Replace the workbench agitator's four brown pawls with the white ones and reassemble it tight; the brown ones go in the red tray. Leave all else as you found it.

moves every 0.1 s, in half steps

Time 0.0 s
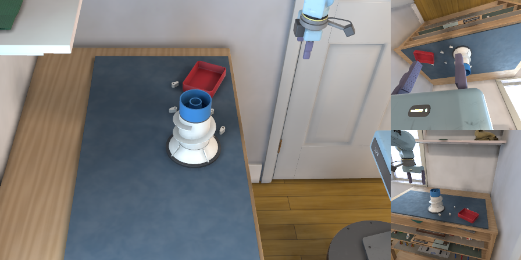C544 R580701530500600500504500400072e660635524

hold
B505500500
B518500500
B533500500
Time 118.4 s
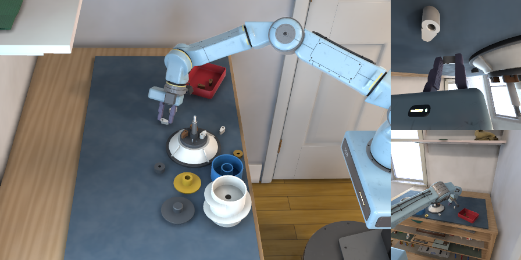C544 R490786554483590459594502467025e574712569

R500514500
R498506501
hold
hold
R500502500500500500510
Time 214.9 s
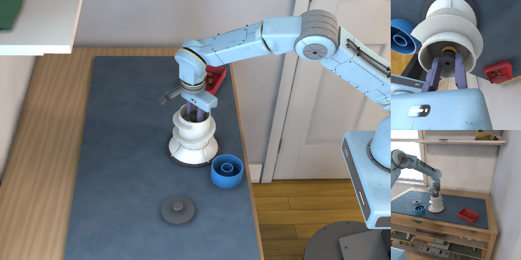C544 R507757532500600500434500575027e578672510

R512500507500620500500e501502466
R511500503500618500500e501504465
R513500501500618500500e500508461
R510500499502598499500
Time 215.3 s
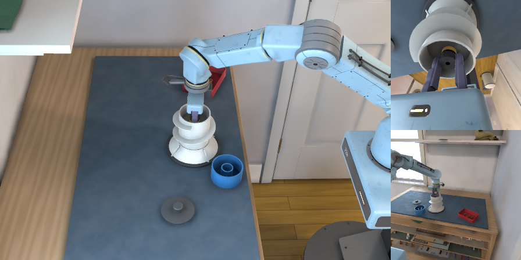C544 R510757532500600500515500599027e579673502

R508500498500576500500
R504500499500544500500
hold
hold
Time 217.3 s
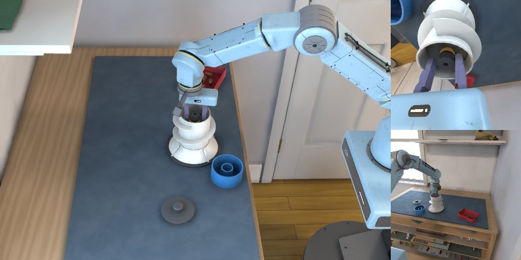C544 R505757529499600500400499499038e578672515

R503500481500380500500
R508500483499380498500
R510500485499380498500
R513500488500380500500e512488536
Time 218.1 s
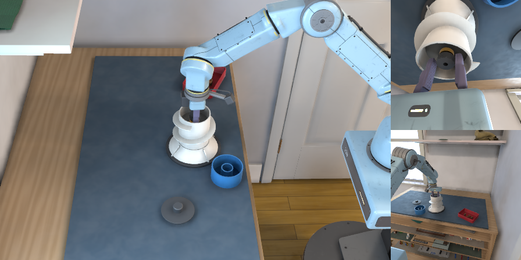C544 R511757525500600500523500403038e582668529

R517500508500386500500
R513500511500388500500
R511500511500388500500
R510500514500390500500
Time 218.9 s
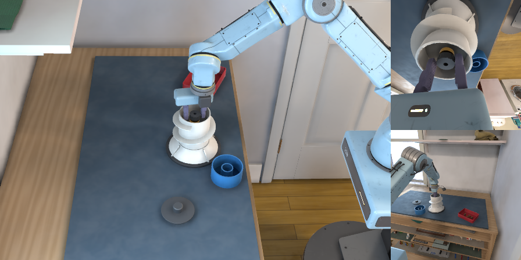C544 R514757531499600501596501529038e585669544

R493500514499398498500e498522538
R491502513499398498500e495534551
R489500507500410500500e494540555
R488500501500428500461e493530535
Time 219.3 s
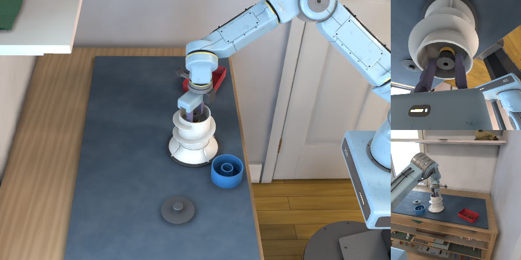C544 R512757533499600501554500584038e585676554

R491500496500454500500e493516512
R495500497500480500500
hold
hold
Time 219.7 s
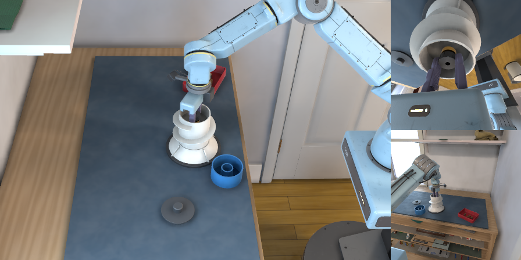C544 R511757532500600501541500591027e584678556

hold
hold
hold
R502500499500522500500
R503500497500548500500
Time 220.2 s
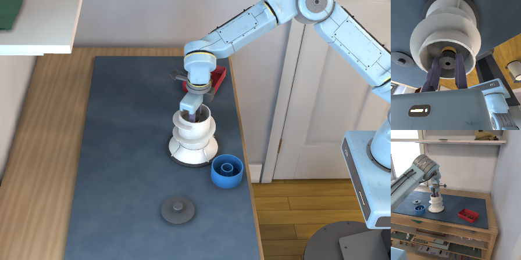C544 R511757532500600501546500589027e584677556

R507500494500574500500e505476472
R506502492500592500500e507472465
R506502490500600500500
R504502491500602500500
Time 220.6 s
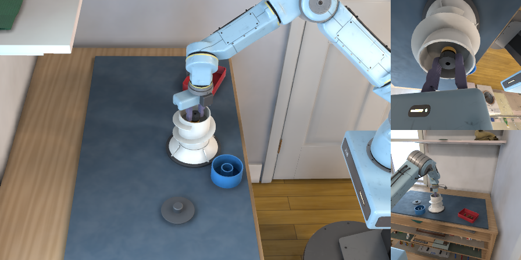C544 R513757531500600500590500544027e584673549

R503502489500604500500
R501502489500606500500
R497502488500606500500
R495504489500608500500
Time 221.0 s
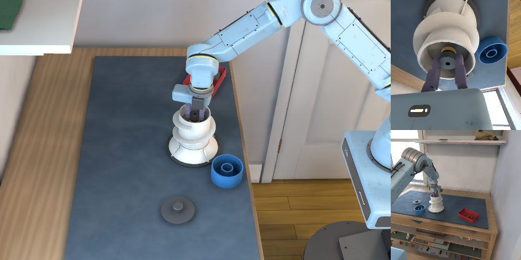C544 R513757528500600500594500467027e584670542

R494504491500608500500
R492504492500608500500
R490504494500610500500e492500471
R489504497500612500500e491504473
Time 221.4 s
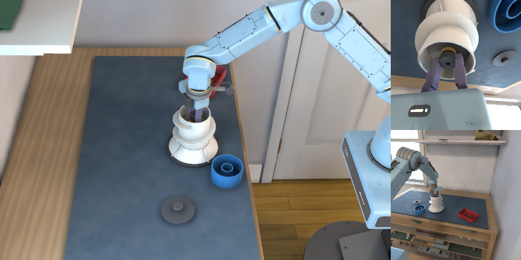C544 R511757526499600500541500409027e583669535

R489504499500614500500
R488506501500616500500
R488506503500616500500
R489506507500616500500
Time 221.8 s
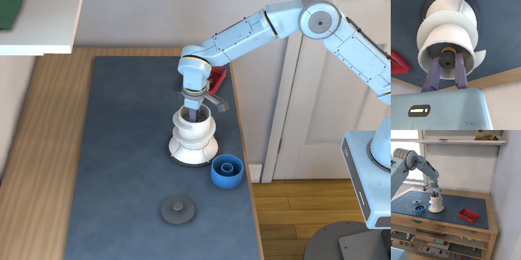C544 R508757526499600500459500409027e581670528

R492506508500616500500
R492506510500614500500
R495508512500616500500
R497508513500616500500e494506479
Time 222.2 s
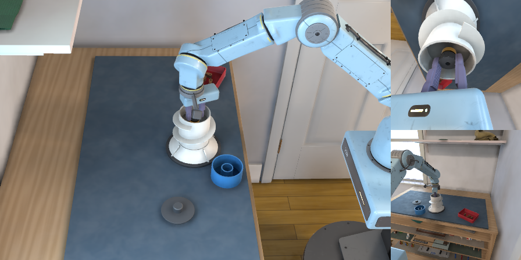C544 R506757528500600500404500472027e579671521

R501508512500610500500
R503508510500590500500
R502508506500562500500
R501508502500532500500
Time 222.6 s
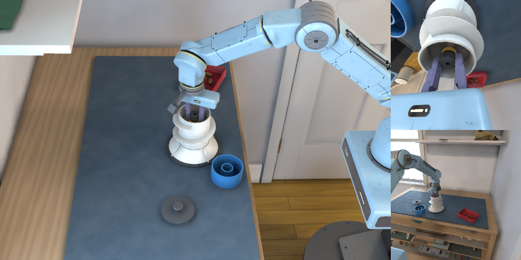C544 R506757530500600500407500537027e579671517

R500508500
hold
hold
R500508500500516500500
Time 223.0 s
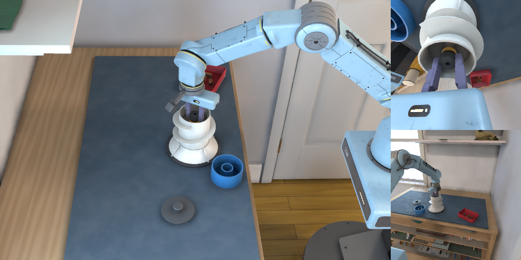C544 R506757531500600500409500542027e579671517

R501508502500534500500
R503508503500552500500
R505508505500566500500
R505508505500574500500
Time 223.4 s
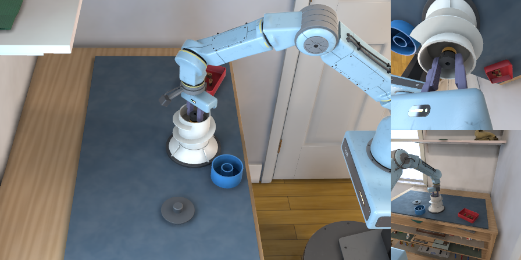C544 R507757532500600500432500573027e579671514

R507508504500576500500
R507508502500564500500
R506508500500548500500
R504508499500528500500
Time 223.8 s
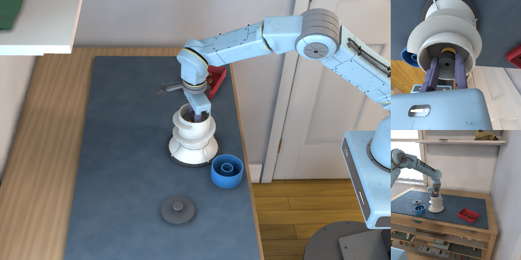C544 R508757532499600500465499594029e579672510

hold
hold
R502504499
R502502499499502498510
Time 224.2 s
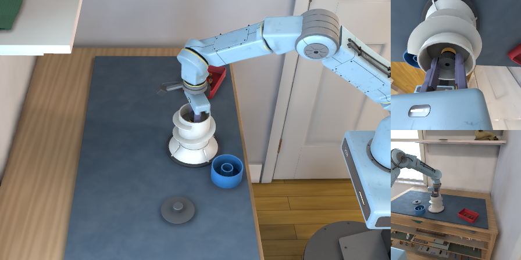C544 R508757532499600500467500594029e579672510

R502502499499502498509
R501502498
hold
hold
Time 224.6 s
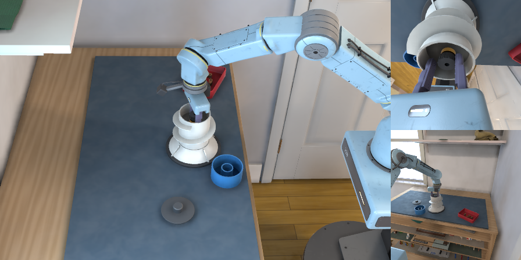C544 R508757533500600500468500595039e579672510

hold
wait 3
R499500502
R497496505
R497486505
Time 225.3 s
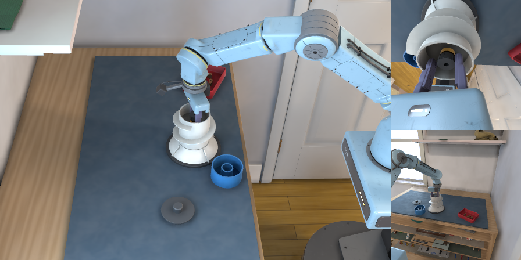C544 R508757533500600500468500595038e579672510

R500476500
R500462492500498500500
R497456480500494500494
R491470453500486500500
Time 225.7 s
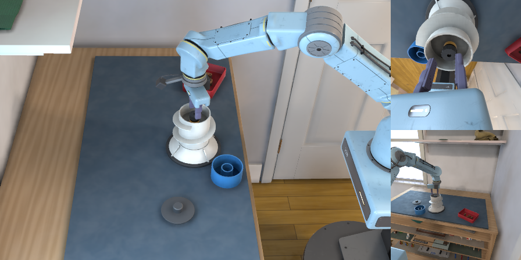C544 R508750531500600500466500594037e581669509

R484490426500478500500
R480498402500472500500
R479500392500468500500
R480512389500468500500e492520461
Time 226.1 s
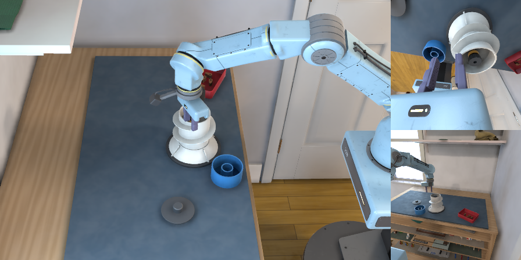C544 R504748512500600500448500586032e581671502

R480524394500470500500e486528462
R482544401500472500500e481538462
R483562407500474500500
R484576417500476500500
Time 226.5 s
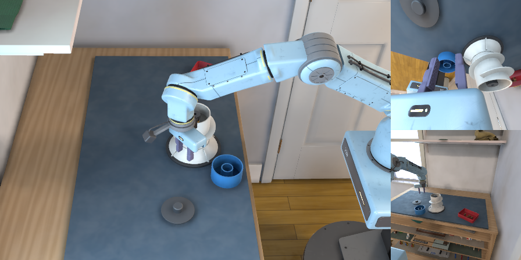C544 R500757490500600500431500573032e577679493

R485578421500476500500
R487580423500476500500
R487572429499480502500
R490552449499486502500
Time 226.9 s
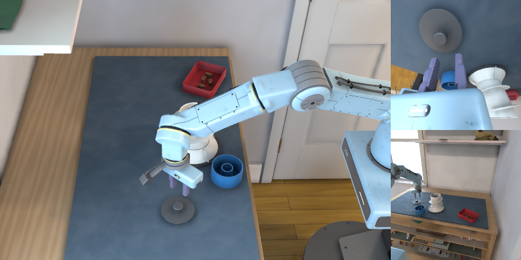C544 R497774474500600500420500560032e572693485

R494530471500492500500
R498512486500496500500
hold
hold
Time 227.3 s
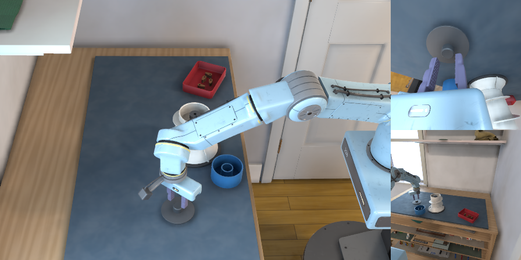C544 R496778469499600500418499557032e571697483

hold
hold
R500504500
R502508499
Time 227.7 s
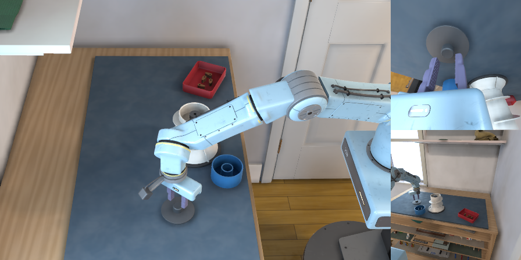C544 R496778470499600500418499557032e571697483

R502514499
R502516499
R502522499
R502524499
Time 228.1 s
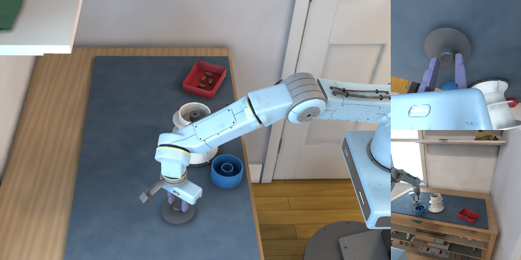C544 R496782469499600500418499557032e570698483

R503520497
R503514497
hold
R500502500
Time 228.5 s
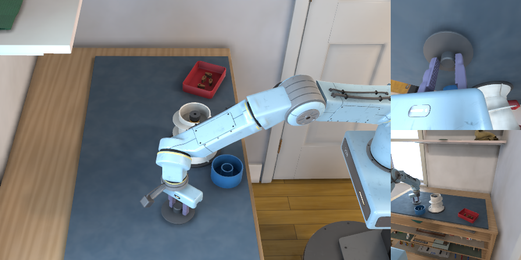C544 R497785469499600500418499557032e570699482

R500500500500500500467
hold
hold
hold
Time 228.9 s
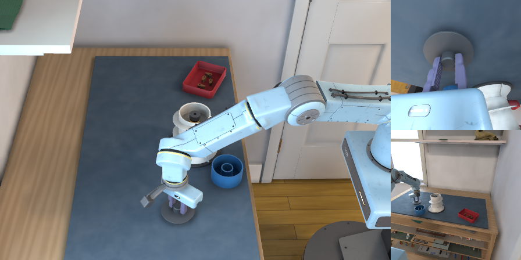C544 R497785469499600500418499557025e570699482

hold
hold
R500492500
R500480500
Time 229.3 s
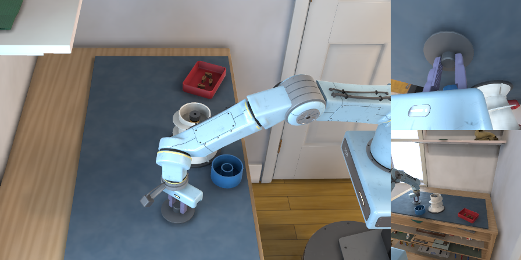C544 R497784469499600500418499557025e570699482

R502454506
R502430514
R505414534
R508410554
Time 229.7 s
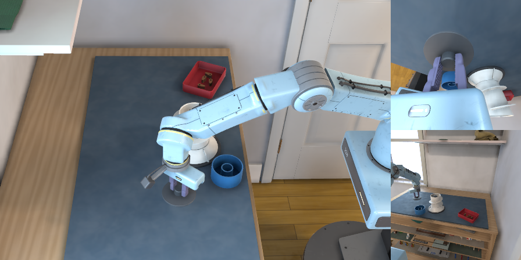C544 R498768474499600500418499557025e573690485

R510414568
R512418575
R514422583
R515430587
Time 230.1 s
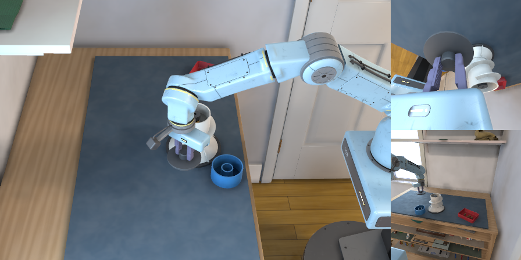C544 R501751491499600500418499557025e578677493

R515448595
R516470604
R515486610
R517496609e506480561
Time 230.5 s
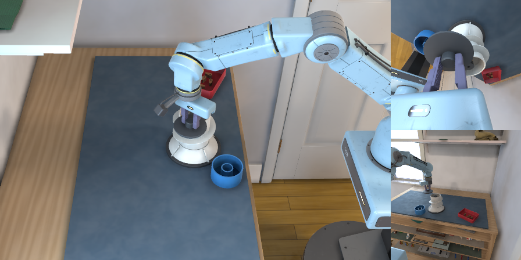C544 R504745513499600500418499557025e581669504

R517500603
R514500591
R508506562
R505510534
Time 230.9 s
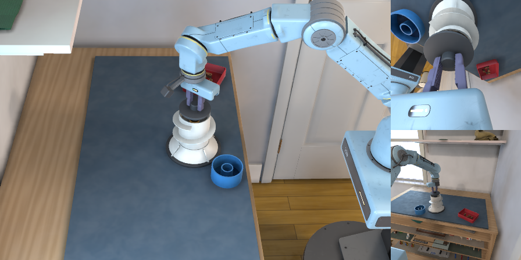C544 R507746530499600500418500557025e582667514

R503508512
hold
hold
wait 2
R498506499
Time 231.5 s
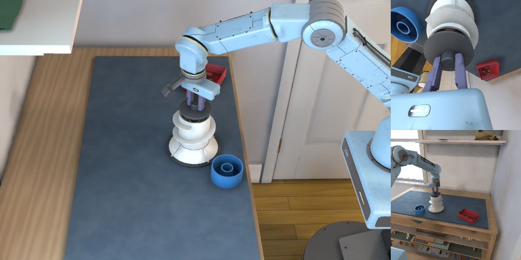C544 R507746531499600500418499557025e582667515

R498514499
R500516500
R502514499
R500512500
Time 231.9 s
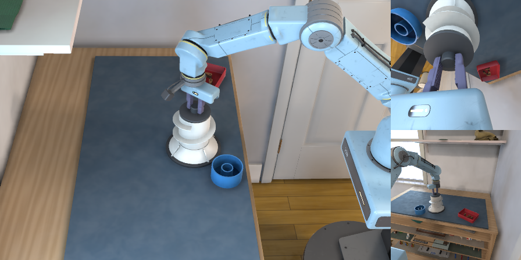C544 R507750531499600500418499557025e581668515

R500514500
R500514500
R500522500
R500528500
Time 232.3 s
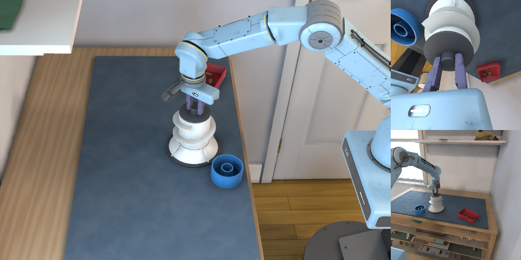C544 R507750531499600500418499557025e581669515

R500532500
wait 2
R500530500
R500526500
R500520500
R500514500
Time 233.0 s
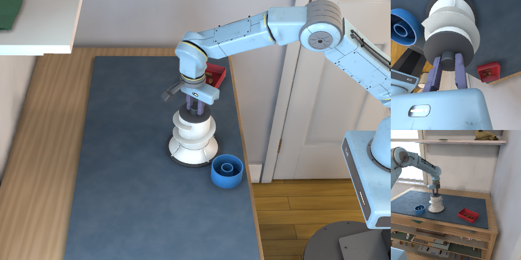C544 R507750531499600500418499557025e581669515

R500506500
R500500500
R500496500
R500494500
